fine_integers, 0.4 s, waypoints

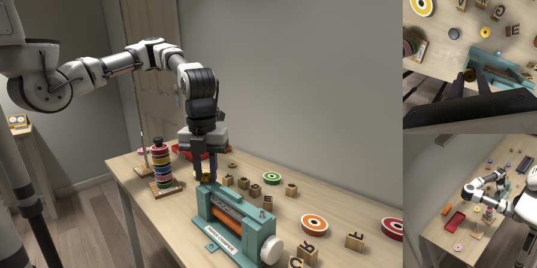R 520 -259 120, 0 0 -100, 58 -81 0, 27. Base. Camera 252 -650 389, 53 79 -32, 81 -58 -8
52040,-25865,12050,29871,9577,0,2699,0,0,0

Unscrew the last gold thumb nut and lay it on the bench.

52040,-25856,12031,28042,14060,-36,3699,-24,-9,0
